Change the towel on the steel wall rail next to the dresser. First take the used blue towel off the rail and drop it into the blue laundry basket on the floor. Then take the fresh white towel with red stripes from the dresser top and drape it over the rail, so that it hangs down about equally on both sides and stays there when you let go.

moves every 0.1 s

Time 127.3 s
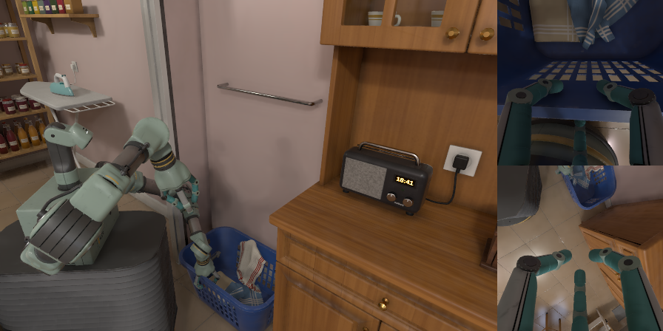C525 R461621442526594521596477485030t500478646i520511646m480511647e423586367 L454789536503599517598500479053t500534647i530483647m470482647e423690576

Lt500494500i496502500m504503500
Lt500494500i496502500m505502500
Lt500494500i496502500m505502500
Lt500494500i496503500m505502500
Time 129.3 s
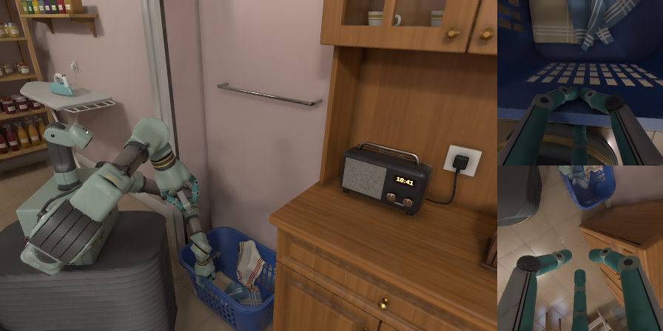C525 R461621442526594521596477485030t500478646i520511646m480511647e423586367 L454789537503599517598500479008t500508648i509495647m485491647e423690576

Lt500494497i496502498m504503498
Lt500489494i491505494m510507495
Lt500484492i486508490m516510491
Lt500486492
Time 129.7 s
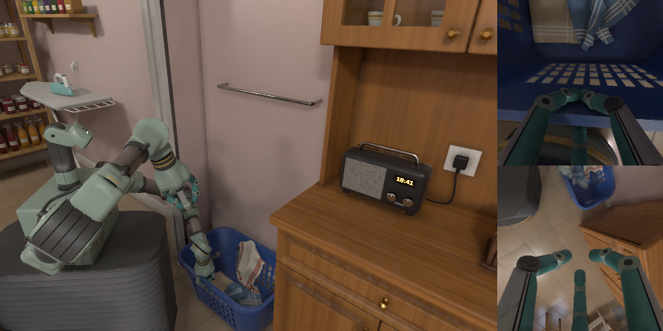C525 R461621442526594521596477485030t500478646i520511646m480511647e423586367 L454789536503599517598500479002t500505647i506496646m487492646e423690576

Lt500489494i490506493m511507494
hold
hold
hold
L498498498
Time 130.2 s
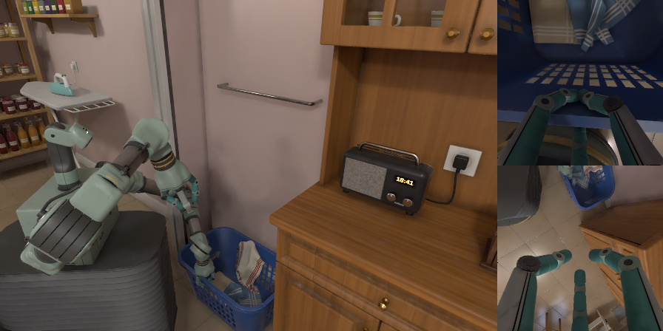C525 R461621442526594521596477485030t500478646i520511646m480511647e423586367 L454789536503598517598500479002t500504647i506495646m488492645e423690576

L496498497t500490494i490508493m511507494
L493498495t500490495i490507494m510507495
L492498494
L491498493
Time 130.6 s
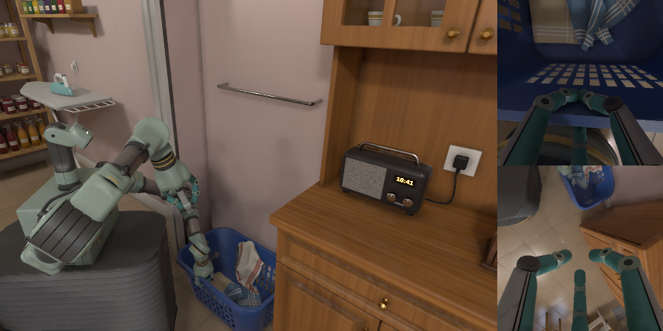C525 R461621443526594521596477485030t500478646i520511646m480511647e423586367 L452789535504598517598500479002t500505647i506495646m488492646e423690575

L492497493
L492497493
L492497493
L492498494
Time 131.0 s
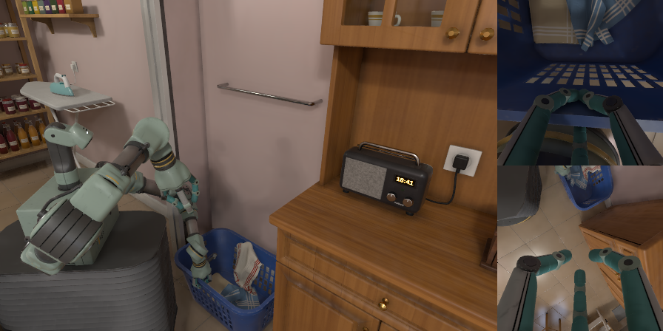C525 R461621442526594521596477485030t500478646i520511646m480511647e423586367 L450789533504598517598500479002t500505647i506495646m488492646e423691575

L492498494t500492496i492505495m508505496
Lt500497499i497502499m503502499
Lt500501500i501500500m499500500
Lt500502500i502499500m499499500
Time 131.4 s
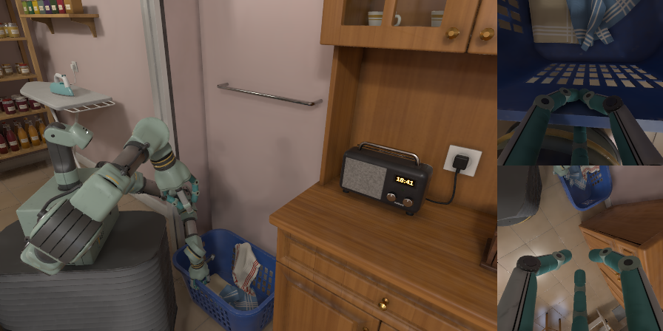C525 R461621442526594521596477485030t500478646i520511646m480511647e423586367 L448789532504598517598500479004t500505648i507495646m486492647e423691575

Lt500503499i503498499m498499499
Lt500504499i504498499m498498499
Lt500515499i510494500m490494499
Lt500522500i517491501m480489499
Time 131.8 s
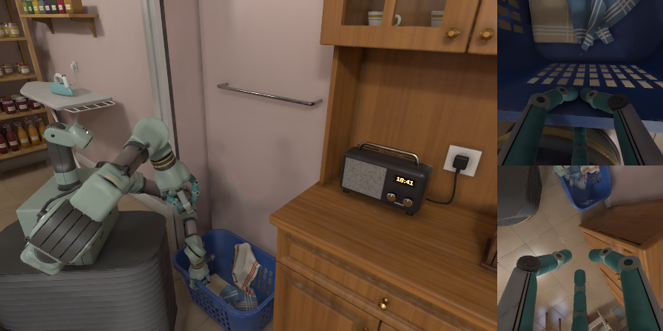C525 R461621442526594521596477485030t500478646i520511646m480511647e423586367 L448789532503599517598500479015t500511647i511492646m482489646e423691575

Lt500526500i523488501m471484498
Lt500526500i523488501m476486500
Lm488493501
Lm499500501
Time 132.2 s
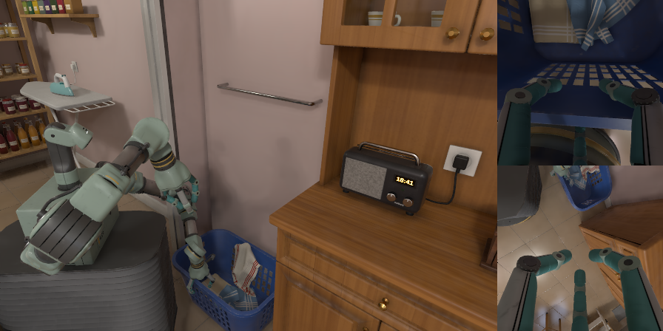C525 R461621442526594521596477485030t500478646i520511646m480511647e423586367 L448789532503599517598500479074t500542647i535480647m455474646e423691575

Lm505503501
R499499500 Lm505503500
Lm504502500
hold
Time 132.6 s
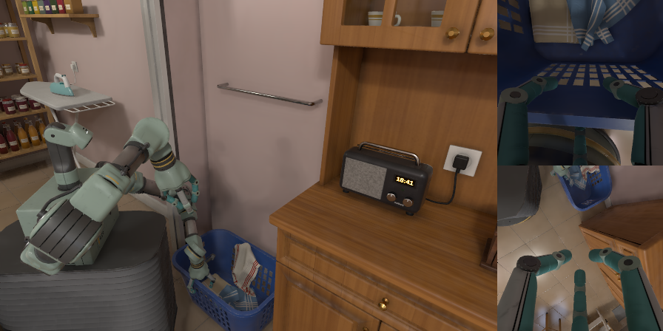C525 R461621442526594521596477485030t500478646i520511646m480511647e423586367 L448789532503599517598500479074t500545647i538478647m460477647e423691575

hold
L497497497
L494495495
L494489494
L495482495
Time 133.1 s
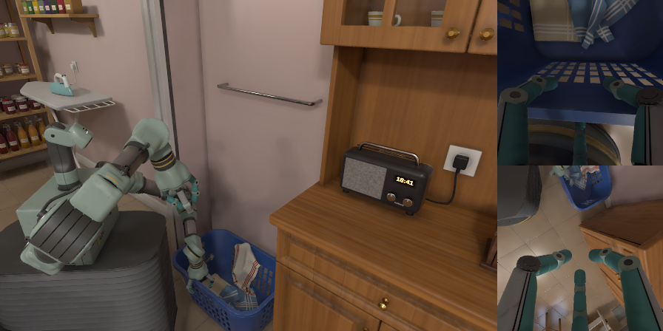C525 R461621442526594521596477485030t500478646i520511646m480511647e423586367 L447788531503599517598501480074t500545647i538478647m461477647e423691575

L498473498
L500465501501500499500e509478509
L505463508502500498500
L511464516503500497500
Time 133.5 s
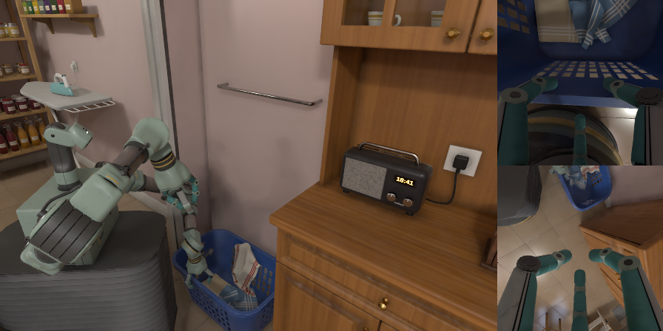C525 R461621442526594521596477485030t500478646i520511646m480511647e423586367 L447778531504598517598499479074t500545647i538478647m461477647e425685578

L519471529504500496500
L526478539506500494500
L532484548507500492500
L535487551508501491500
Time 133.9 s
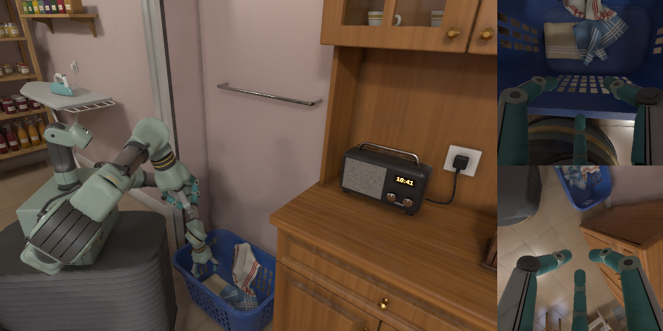C525 R461621442526594521596477485030t500478646i520511646m480511647e423586367 L454771542510597523598495479074t500545647i538478647m461477647e424677584

L537490553508501490500
L536494552508501490500
L534499550507500490500
L532503546507501491500
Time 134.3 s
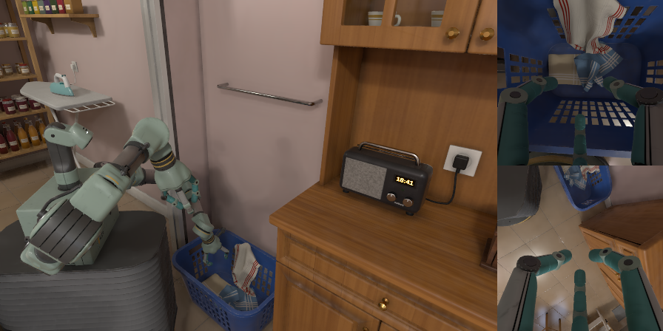C525 R461621442526594521596477485030t500478646i520511646m480511647e423586367 L466768559520593531596486478074t500545647i538478647m461477647e422674588

L530507542506501491500e497501502
L529509538505501491500e502501498
L528512536505501491500e505501495
L527515534505501491500e507503492
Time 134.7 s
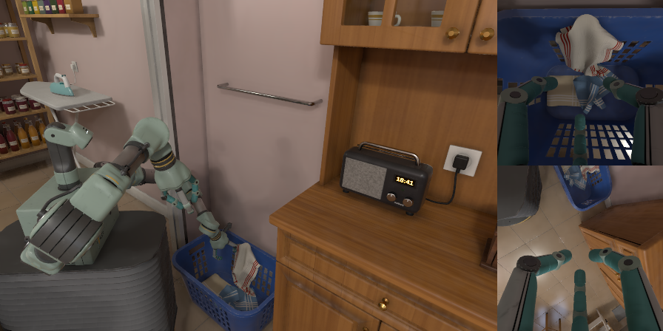C525 R461621443526594521596477485030t500478646i520511646m480511647e423586367 L475771571528589536595480476074t500545647i538478647m461477647e421674589

L526517533505501492500e508506489
L525518532504501492500e509508487
L521516527503501493500e508509487
L517513522503501494500e506509488
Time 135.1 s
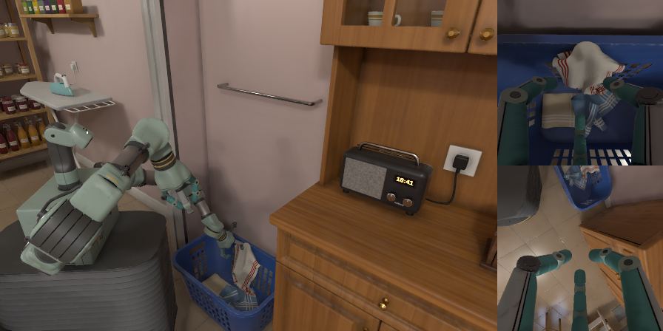C525 R461621443526594521596477485030t500478646i520511646m480511647e423586367 L485778583537584540592472474074t500545647i538478647m461477647e424676585

L510507513e504507492
L505503507501500498500e502504495
hold
hold
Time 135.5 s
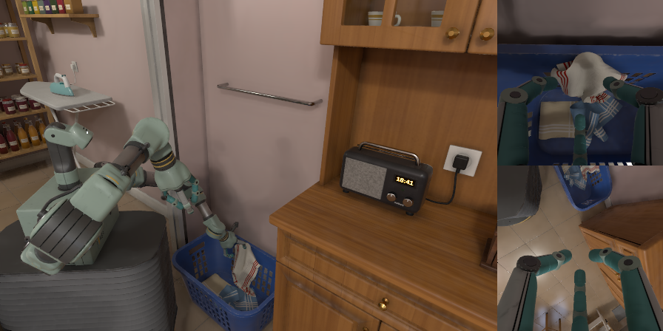C525 R461621443526594521596477485030t500478646i520511646m480511647e423586367 L488780586540582541591469473074t500545647i538478647m461477647e425677584

hold
L502505499500500499500t500504500i504498500m497498500
L504512498500499498500m496498500e504511488
L506518498500499497500i504498500e506517482
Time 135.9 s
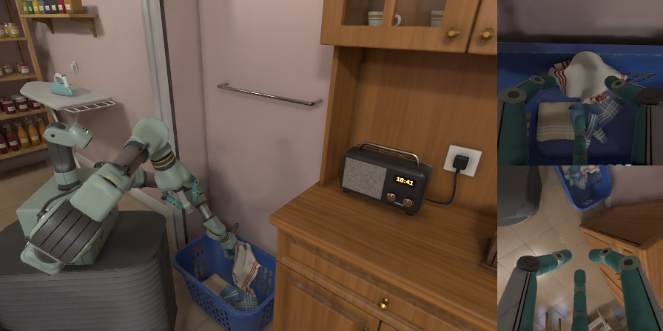C525 R461621443526594521596477485030t500478646i520511646m480511647e423586367 L489782586541582541591468473080t500548647i541476647m458476647e425679582

L506521498501499497500m498499500e506520479
L507522498501499497500t500501500e504522478
L507523498501499497500e502524476
L508522499500499497500
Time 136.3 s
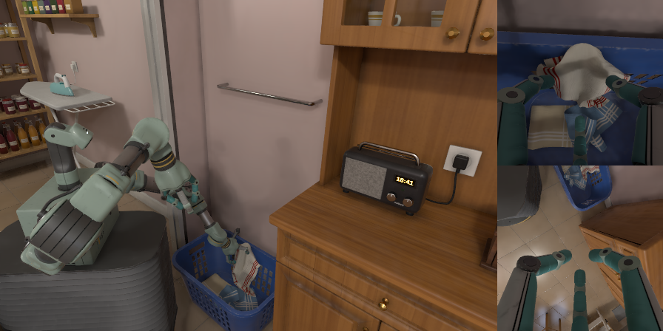C525 R461621442526594521596477485030t500478646i520511646m480511647e423587367 L491790586543580542590466474082t500549647i543476647m457475647e426685576

L508520501500499497500
L508515503
L507511504500500498500
L507507505
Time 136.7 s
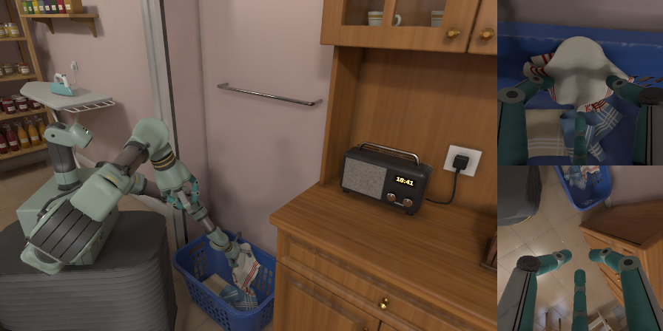C525 R461621442526594521596477485030t500478646i520511646m480511647e423586367 L494795587544579543590463475082t500549647i543476647m457475647e426692569

L507504506
L507503506
L507501508
L507501508
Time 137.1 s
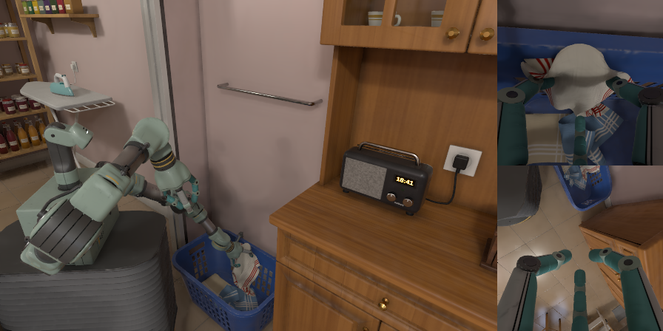C525 R461621442526594521596477485030t500478646i520511646m480511647e423586367 L497797589545579542589463475082t500549647i543476647m457475647e426695565

L507500508t500496500i496502500m504502500
L504499507t500495500
L503498505t500495500i496503500
Lt500495500i496503500m504503500
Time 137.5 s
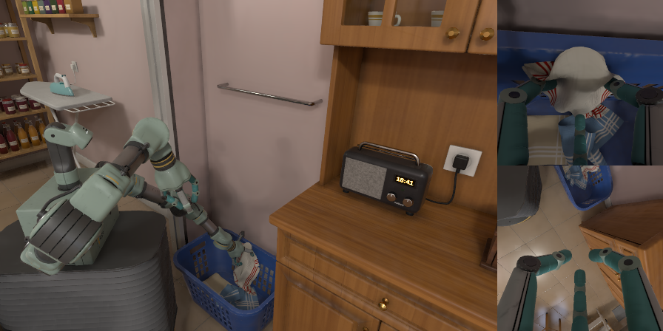C525 R461621442526594521596477485030t500478646i520511646m480511647e423586367 L498797591545579543589463475074t500545647i538477647m461477647e426697562

L501497502t500495500i496503500m504503500
L500497502t500495500i496503500m504503500
L500496502t500495500i496503500m504502500
L500496502t500495500i496503500m505502500
